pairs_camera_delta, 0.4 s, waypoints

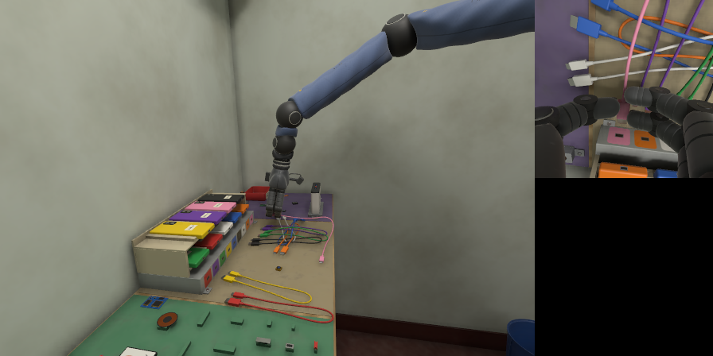R 25 132 965, -12 95 28, -14 27 -95, 6, tips 0 -16 158, 15 10 161, -15 15 161. Base. Camera 1200, -5 -97 -23

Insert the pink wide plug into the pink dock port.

position x=-38 y=+22 z=+9 rotation rx=+3.3 ry=+4.7 rz=-1.4 grip=-6 thumb thumb_x=+0 thumb_y=+9 thumb_z=-5 index index_x=+0 index_y=-3 index_z=-1 middle middle_x=+0 middle_y=-11 middle_z=-6 | base forward=+0 left=+0 turn_left=+0.0
